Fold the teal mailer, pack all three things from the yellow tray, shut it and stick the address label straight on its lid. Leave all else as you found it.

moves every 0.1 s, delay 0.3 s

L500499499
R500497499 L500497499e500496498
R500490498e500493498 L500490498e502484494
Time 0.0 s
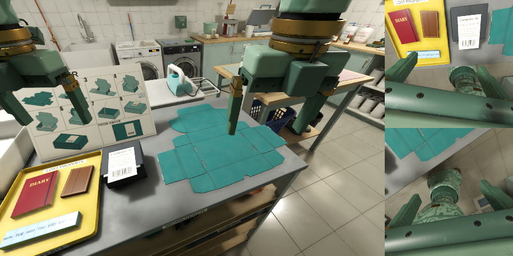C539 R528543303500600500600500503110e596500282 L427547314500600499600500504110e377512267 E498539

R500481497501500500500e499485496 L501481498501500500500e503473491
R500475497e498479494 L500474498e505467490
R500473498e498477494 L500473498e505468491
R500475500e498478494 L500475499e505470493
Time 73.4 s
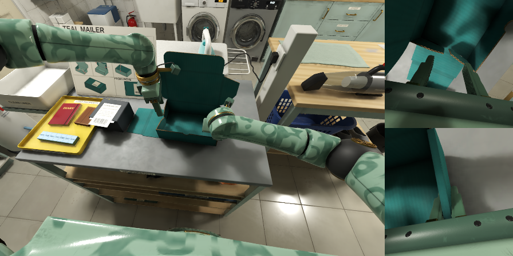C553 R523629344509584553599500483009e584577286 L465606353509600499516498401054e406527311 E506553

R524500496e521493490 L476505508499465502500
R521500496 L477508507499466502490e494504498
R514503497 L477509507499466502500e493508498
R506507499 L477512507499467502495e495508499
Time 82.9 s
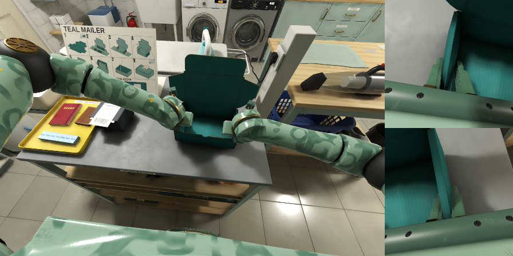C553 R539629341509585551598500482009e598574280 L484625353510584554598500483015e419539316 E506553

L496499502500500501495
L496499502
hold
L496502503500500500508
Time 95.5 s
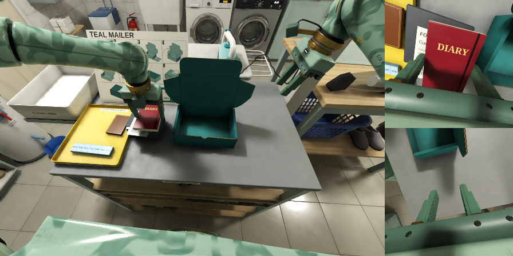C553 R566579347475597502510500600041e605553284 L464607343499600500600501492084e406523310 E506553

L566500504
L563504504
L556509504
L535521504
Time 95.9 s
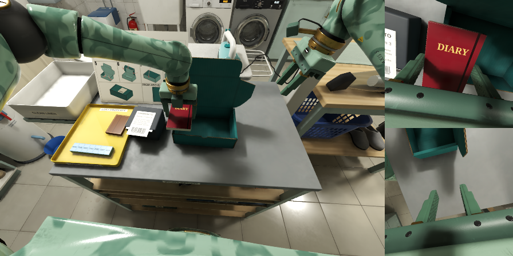C553 R566579347475597502510500600041e605552284 L489607344499600499600501492084e425524315 E506553

L514532503
L502538505
L499537506
L499530505
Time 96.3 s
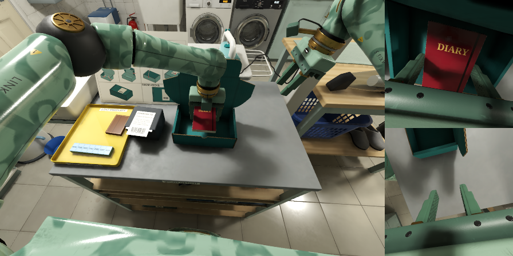C553 R566579347475597502510500600041e605552284 L509616345499600499600500492084e448533316 E506553

L499521503501501500513
L498510501
L498503500
hold
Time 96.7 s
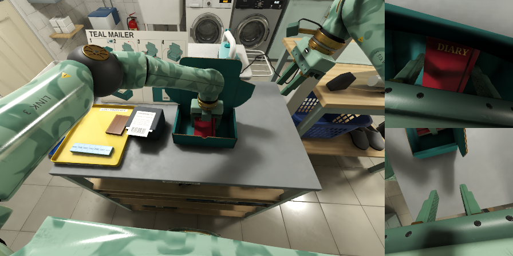C553 R566579347475597502510500600041e605552284 L509629347500600500600500491093e451543315 E506553

hold
hold
L499471497e494477503
L495445494e485457504
L477443493
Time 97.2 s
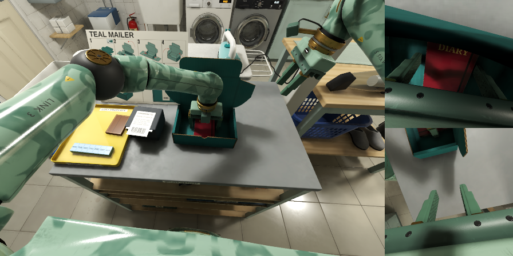C553 R566579347475597502510500600041e605552284 L508630347500600500600500491097e451544315 E506553

L457457493
L440475494
L431487495499499500500
L429494495
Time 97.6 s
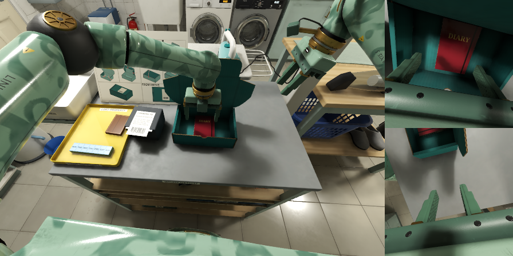C553 R566578347475597502510500600041e605552284 L502611345500600501600500491097e443530317 E506553

L430495496499500501497
L429496498499501501500
L429497502499502500495
L429498507499503500500
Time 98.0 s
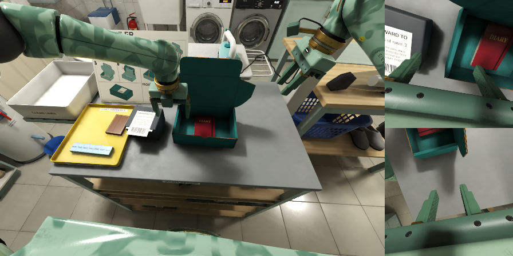C553 R566578347475597502510500600041e606552284 L475605343501600501600499492097e417523314 E506553

L430499511499503501495e459505474
L430500513500504501500e466504475
L432503514500504501500e472508478
L447519512500503501500
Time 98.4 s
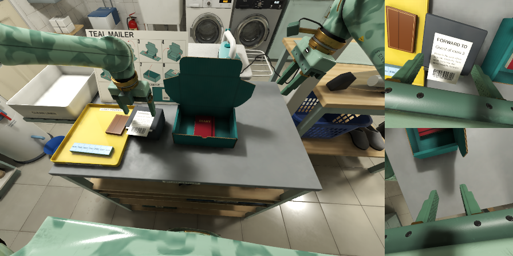C553 R566578347475597502510500600041e606552284 L442604346501600500599499488084e390524301 E506553

L462534509500502501500
L481526504
L493510501500500500497
hold
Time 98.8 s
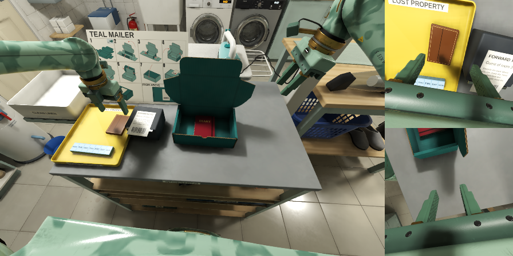C553 R566578347475597502510500600041e606552284 L421610351500600500599500483084e382528295 E506553

hold
hold
hold
L500516498
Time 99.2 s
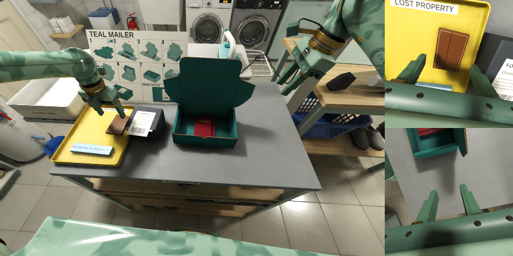C553 R566578347475597502510500600041e605552284 L417615351500600500599500483081e381532295 E506553

L500532496
L500533497
L499524499
L500515499
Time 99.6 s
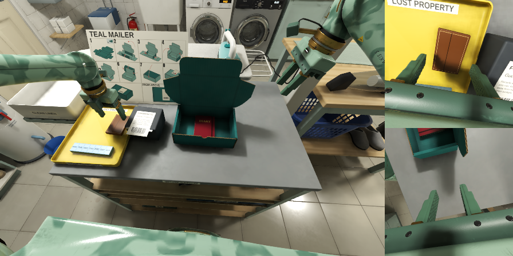C553 R566579347475597502510500600041e605552284 L417621351500600500599500483081e382535296 E506553

L500510499
hold
L500501500
hold
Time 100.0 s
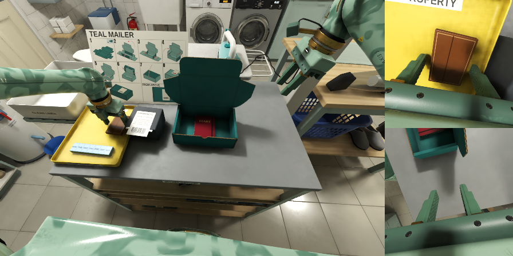C553 R566579347475597502510500600041e605552284 L417629350500600500599500483081e383538297 E506553

L500500499501499500480
hold
L500499499500500500500
L500499500
L500489500
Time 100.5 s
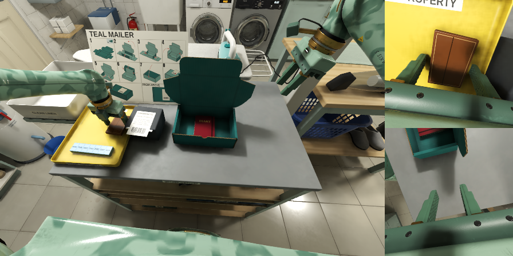C553 R566579347475597502510500600041e605552284 L417630350500600500599500484067e383539297 E506553

L500471499500500500494
L500467499
L500480499
hold
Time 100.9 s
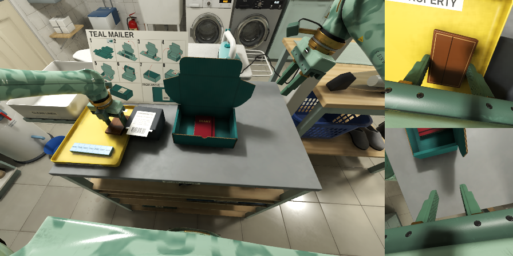C553 R566579347475597502510500600041e605552283 L417627350500600500599500483067e382536295 E506553

hold
hold
L502471499e498484497
L507448497
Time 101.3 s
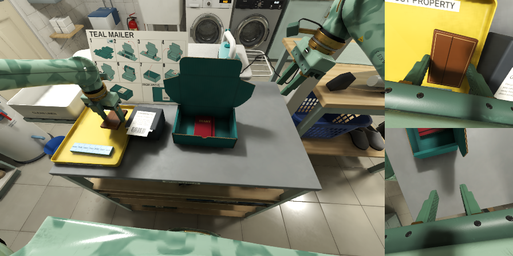C553 R566579347475597502510500600041e605552284 L417620350500600500599500484067e381534295 E506553

L529456493500498500500
L552484488499497500500
L566497487499496501500
L567500487500496500500
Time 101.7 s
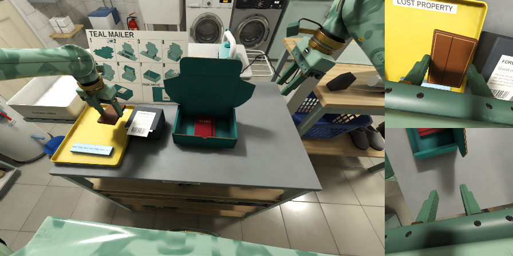C553 R566579347475597502510500600041e605552284 L419607350500600501599500484067e381527294 E506553

L568500487500497499500e541491527
L568500490500498499500
L569500496500498500500
L569500500
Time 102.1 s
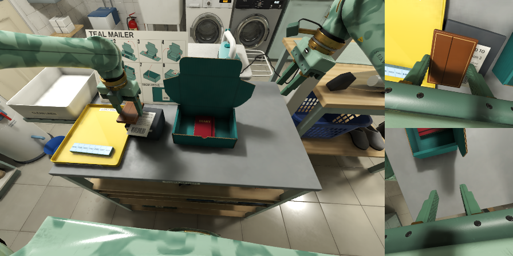C553 R566579347475597502510500600041e605552284 L447605344499600500599501490067e395523305 E506553

L570500503
L570501504
L568501504
L564503504
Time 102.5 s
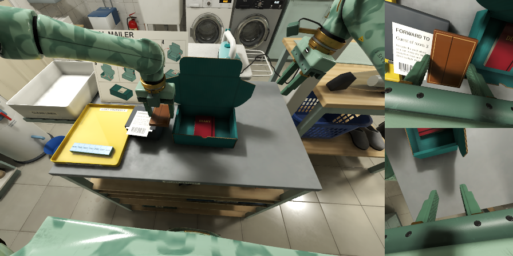C553 R566578347475597502510500600041e605552284 L476605343499600499600501492067e420523314 E506553

L549514504
L528527503
L512536502
L502537501
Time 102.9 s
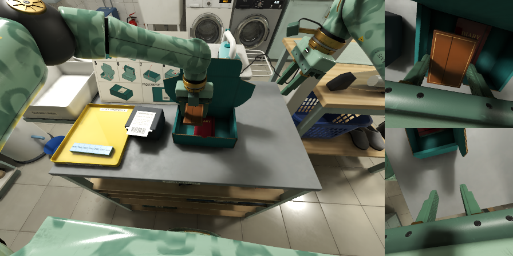C553 R566578347475597502510500600041e605552284 L501606344499600499600501492067e439526316 E506553

L499531501501500499500e504517499
L499522501501500499513
L499511500
L499504500
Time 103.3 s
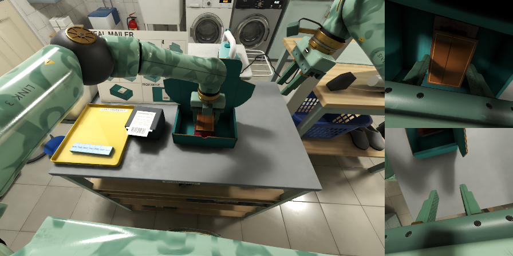C553 R566578347475597502510500600041e605552284 L509620345499600499600501492067e449536316 E506553

hold
hold
hold
L498473499
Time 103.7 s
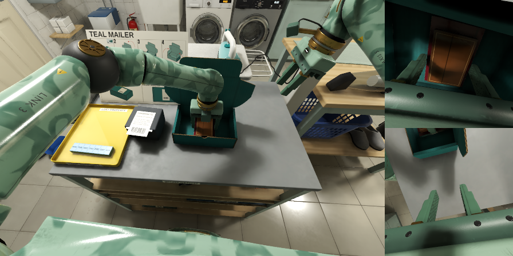C553 R566579347475597502510500600041e605552284 L508626345500600500600500492080e450540316 E506553

L493449498
L475449497
L455466496
L440483496
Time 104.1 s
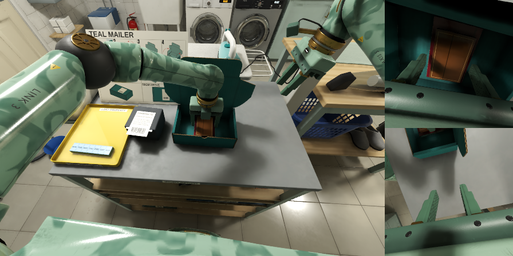C553 R566579347475597502510500600041e605552283 L507616345500600500600500492080e446533316 E506553

L435494495
L434498494499501501500e443492489
L434499493499503501497e443494484
L434499491499509501500
